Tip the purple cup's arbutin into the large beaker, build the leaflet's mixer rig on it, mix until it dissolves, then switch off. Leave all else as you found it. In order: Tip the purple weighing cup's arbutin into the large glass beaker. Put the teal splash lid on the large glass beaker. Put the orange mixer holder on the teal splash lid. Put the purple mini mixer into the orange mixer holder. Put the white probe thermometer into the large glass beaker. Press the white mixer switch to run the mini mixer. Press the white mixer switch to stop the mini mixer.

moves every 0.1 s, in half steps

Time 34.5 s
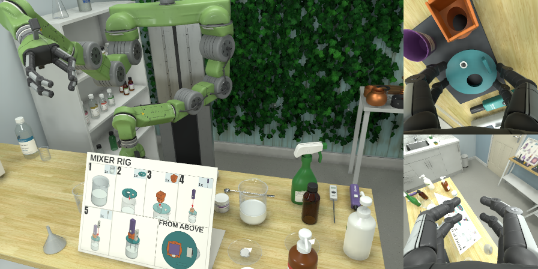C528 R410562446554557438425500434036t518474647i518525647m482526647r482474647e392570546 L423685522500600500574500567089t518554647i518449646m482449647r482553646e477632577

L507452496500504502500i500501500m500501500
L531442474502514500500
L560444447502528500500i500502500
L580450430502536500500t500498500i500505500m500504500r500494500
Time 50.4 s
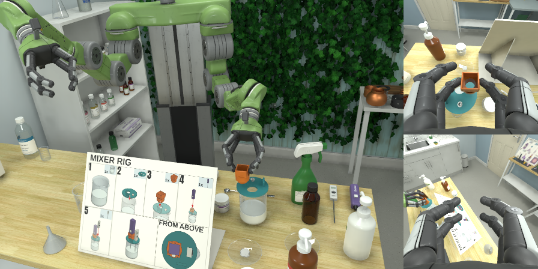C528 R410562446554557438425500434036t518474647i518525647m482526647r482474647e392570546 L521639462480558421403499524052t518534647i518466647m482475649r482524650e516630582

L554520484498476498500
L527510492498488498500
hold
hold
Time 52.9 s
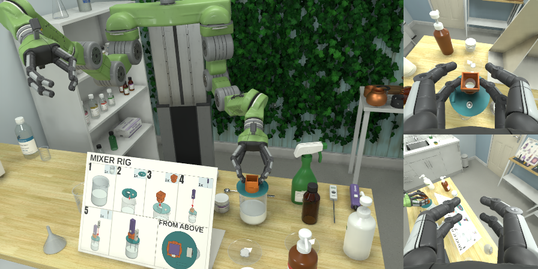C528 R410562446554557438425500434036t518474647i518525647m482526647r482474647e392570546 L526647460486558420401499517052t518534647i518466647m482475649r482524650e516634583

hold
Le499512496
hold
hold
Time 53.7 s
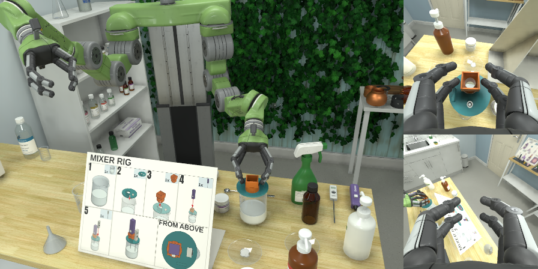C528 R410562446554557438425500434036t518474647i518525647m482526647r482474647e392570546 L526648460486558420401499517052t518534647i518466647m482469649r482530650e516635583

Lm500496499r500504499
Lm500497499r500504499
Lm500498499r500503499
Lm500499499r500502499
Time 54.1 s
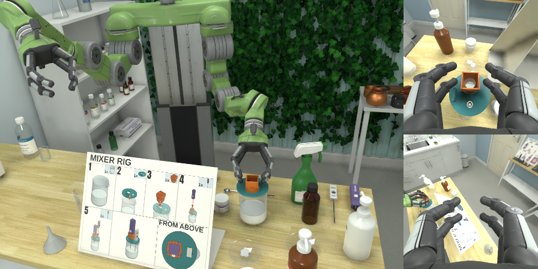C528 R410562446554557438425500434036t518474647i518525647m482526647r482474647e392570546 L526648461486558420401499517052t518534647i518466647m482465648r482535648e516634583

Lm500500499r500501499
Lm500501499r500500499
Lr500499499
hold
L499496504
L502482516
L504468528
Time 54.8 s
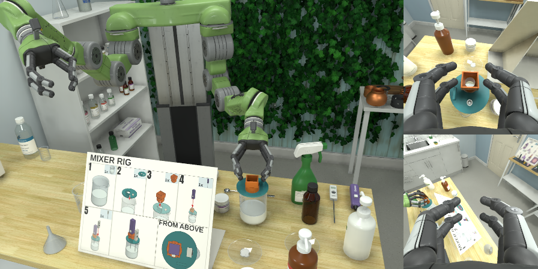C528 R410562446554557438425500434036t518474647i518525647m482526647r482474647e392570546 L526645462486558420401499517052t518534647i518466647m482466647r482534647e516634583

L507456537502506500500
L507448539504514501500
L504444536504528501500
L501444533505540503500
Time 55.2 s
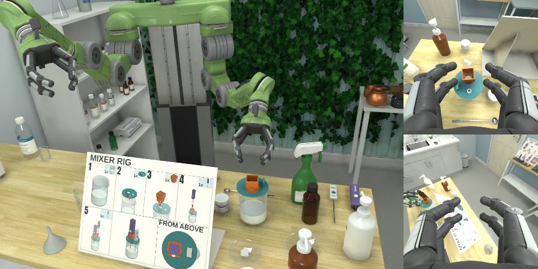C528 R410562446554557438425500434036t518474647i518525647m482526647r482474647e392570546 L527635470475559424405498530052t518534647i518466647m482466647r482534647e518630585

L498440544502548502500
L497434556498550500500
L495438561496546501500
L495446557496540501500
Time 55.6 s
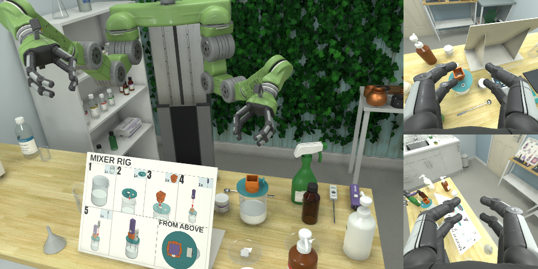C528 R410562446554557438425500434036t518474647i518525647m482526647r482474647e392570546 L525622481451558435420499560052t518534647i518466646m482466647r482534647e524624582

L494458546496530501500
L495470534498522500500
L498484517500512500500
L499494506
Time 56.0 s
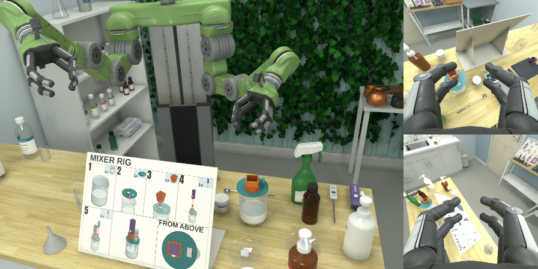C528 R410562446554557438425500434036t518474647i518525647m482526647r482474647e392570546 L524617486443557441428500570052t518534647i518466646m482466647r482534647e527622580

hold
hold
hold
B499502499
B498506497
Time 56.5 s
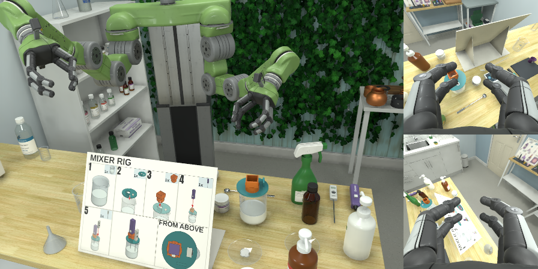C528 R410562446554557438425500434036t518474647i518525647m482526647r482474647e392570547 L524617487443557441428500570052t518534647i518466646m482466647r482534647e527621580

B497511494
B496516491
B494521489
B493526487
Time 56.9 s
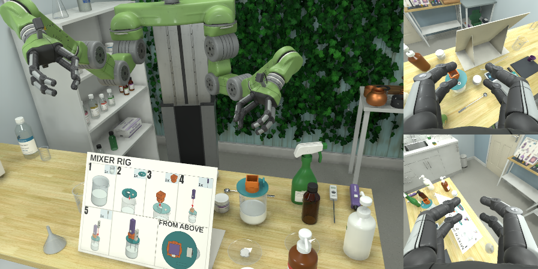C528 R411562449553557437423500436036t518474647i518525647m482526647r482474647e397570550 L527617486442558443430500571052t518534647i518466646m482466647r482534647e532621580

B492530485
L503498503 B491534482
B489538480
B488542478
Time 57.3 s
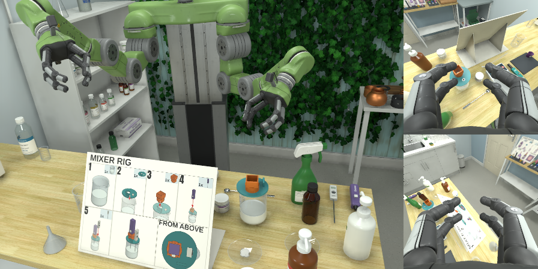C528 R417562454549557435420500440036t518474647i518525647m482526647r482474647e407570556 L534617486439558446434500575052t518534647i518466646m482466647r482534647e544621579

B488546476
B487550474
B486552473
B485555471
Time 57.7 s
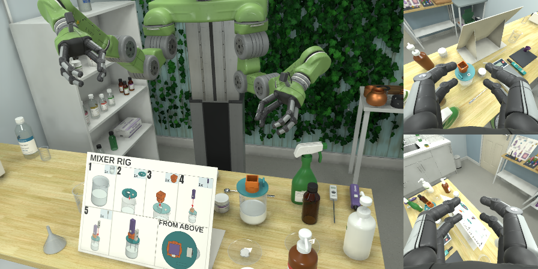C528 R425562462544557431416500446036t518474647i518525647m482526647r482474647e422570564 L544617485435557451439500580052t518534647i518466646m482466647r482534647e561621577

B485558470
B484561468
B484564467
B483565466
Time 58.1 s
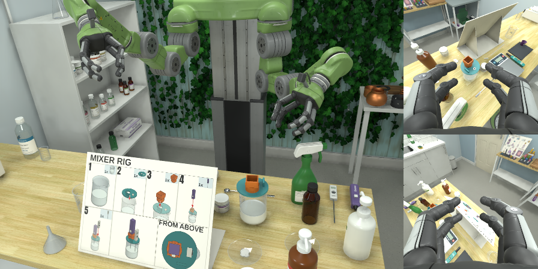C528 R435562470538557427411500454036t518474647i518525647m482526647r482474647e442570572 L555617482430557457447500585052t518534647i518466646m482466647r482534647e581621572

B483567466
B482568465
B483569464
B482569464
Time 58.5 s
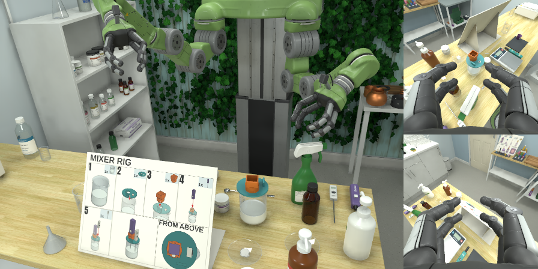C528 R448562478530557424407500464036t518474647i518525647m482526647r482474647e465570579 L569617477426557464456500590052t518534647i518466646m482466647r482534647e603621564

B482569464
B482569464
B483569464
B483568464
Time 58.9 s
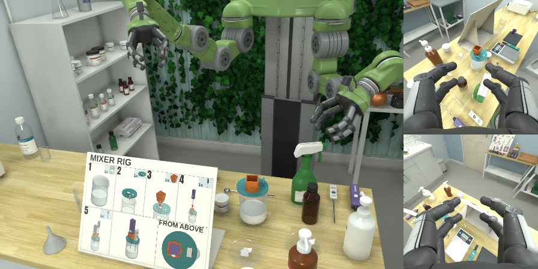C528 R461562486521557421403500474036t518474647i518525647m482526647r482474647e489570583 L581617472423557472466500594052t518534647i518466646m482466647r482534647e625621554

B483568465
B483566466
B483564467
B484561468
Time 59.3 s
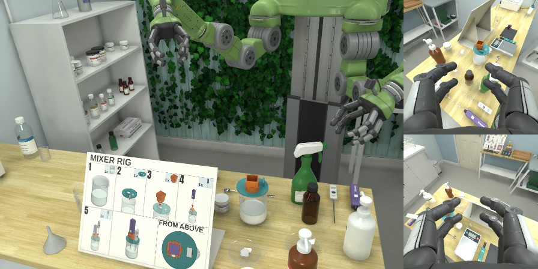C528 R475562490513557419401500484036t518474647i518525647m482526647r482474647e512570585 L593617464420557481476499597052t518534647i518466646m482466647r482534647e645621543

B484560469
B485558470
B486554472
B487551473
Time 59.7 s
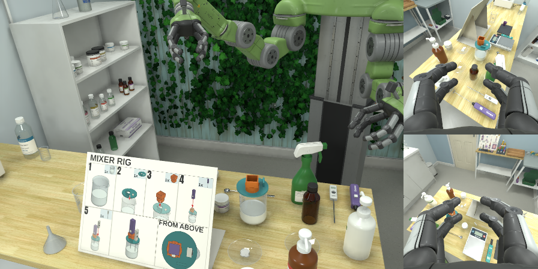C528 R487562494506557418400500493036t518474647i518525647m482526647r482474647e533570585 L603617458419557488484499599052t518534647i518466646m482466647r482534647e661621531

B487548475
B488544477
B489540479
B490536481
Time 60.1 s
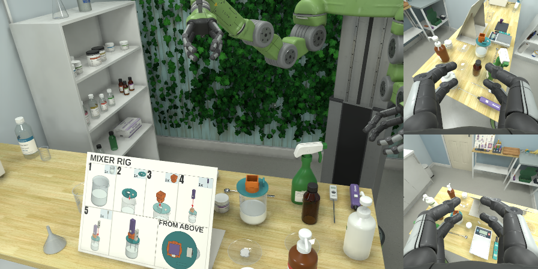C528 R497562496500558418400500500036t518474647i518525647m482526647r482474647e549570584 L610617451418557493491499600052t518534647i518466646m482466647r482534647e673621521

B491532483
B492527486
B494523488
B495519490
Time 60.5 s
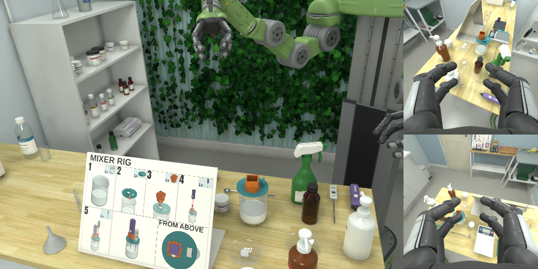C528 R503562497497558418400500504036t518474647i518525647m482526647r482474647e559570582 L614617447418557497496499600052t518534647i518466646m482466647r482534647e680621514

B496514492
B497509495
B499504498
hold
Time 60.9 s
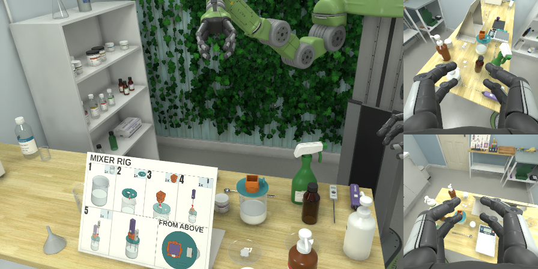C528 R505562497495558418400500506036t518474647i518525647m482526647r482474647e562570582 L615617446418557498497499600052t518534647i518466646m482466647r482534647e682621511

hold
hold
hold
hold
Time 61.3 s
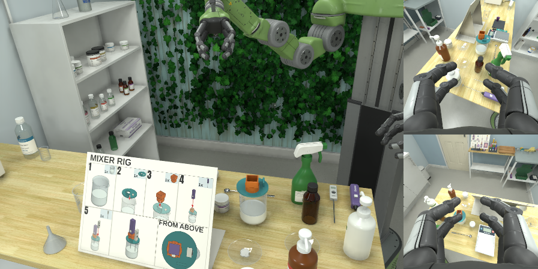C528 R505562498495557418400500506036t518474647i518525647m482526647r482474647e562570582 L614617446418557498497500600052t518534647i518466646m482466647r482534647e682621511

L502508508495506497500t500499500i500501500m500502500r500498500
L497520515490514494500t500498500i500503500m500503499r500497499
L491534523485524489500t500493499i500511498m500511498r500489498
L488542527478530486500t500498500i500503500m500503500r500497500
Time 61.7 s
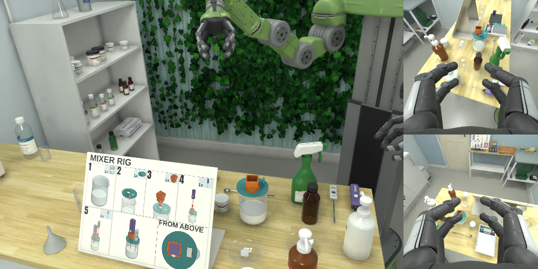C528 R505562497495557418400500506036t518474647i518525647m482526647r482474647e562570582 L614621449421561502507506600046t518531646i518470646m482470646r482530646e681622512

L487556534471538482500t500492499i500510498m500511498r500489498
L486566538468544479500t500502501i500496501m500496501r500504501
L485572540466548475500
L485576540465550473500
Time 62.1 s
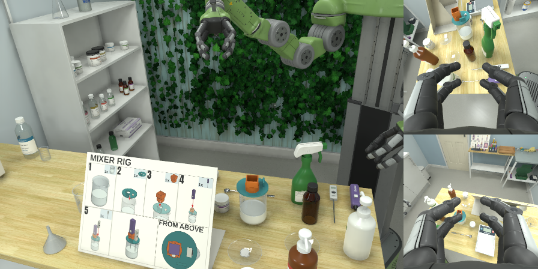C528 R505562497495557418400500506036t518474647i518525647m482526647r482474647e562570582 L611635456432573509539524589042t518530647i518472646m482472646r482528646e678626514

L487576540465552473500t500501500
L487576540465552473500
L489574540467554471500
L491570539469554470500
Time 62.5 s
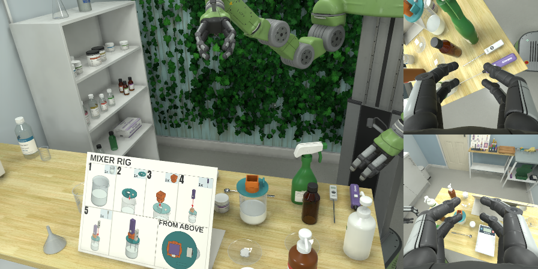C528 R505562497495557418400500506036t518474647i518525647m482526647r482474647e562570582 L608652464453587511574532559046t518531647i518469647m482469647r482531647e674632517

L494566538471554472500
L499562539471554472500
L506554542469554472500e491522531
L511546547469554474500e501516541
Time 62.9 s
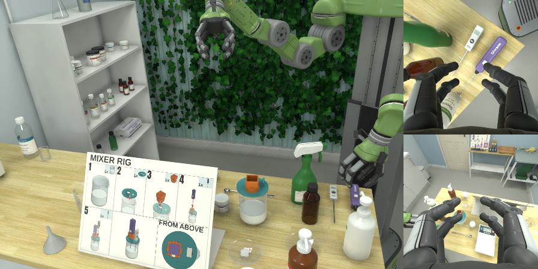C528 R505562497495558418400500506036t518474647i518525647m482526647r482474647e562570582 L608666472475597504596523518046t518531647i518469647m482469647r482531647e671637523

L517536549472550476500e510516545
L524528550472548478500e519518545
L527518547477542481500
L528510543482532486500
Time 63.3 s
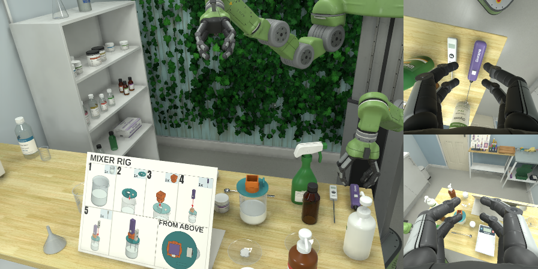C528 R505562498495557418400500506036t518474647i518525647m482526647r482474647e562570582 L613672482490599490598508480046t518531647i518469647m482469647r482531647e675641533

L524504533486524491500
L518502523490516492500
L509502512
L505500505500502498500
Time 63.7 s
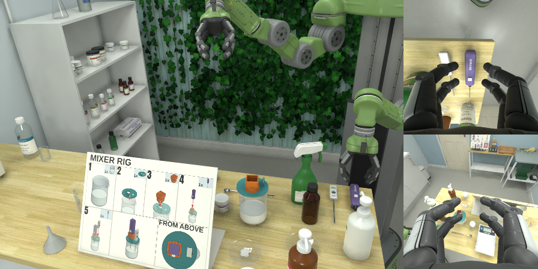C528 R505562498495557418400500506036t518474647i518525647m482526647r482474647e562570582 L617673487494598483595500468046t518531647i518469647m482469647r482531647e679643537

hold
hold
L500518500
L500538498
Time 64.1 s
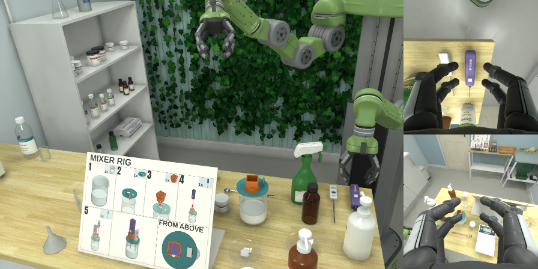C528 R505562498495557418400500506036t518474647i518525647m482526647r482474647e562570582 L617674487494598484595500467046t518531647i518469647m482469647r482531647e679644537

L499546496
L499546494
L499540494
L501534496
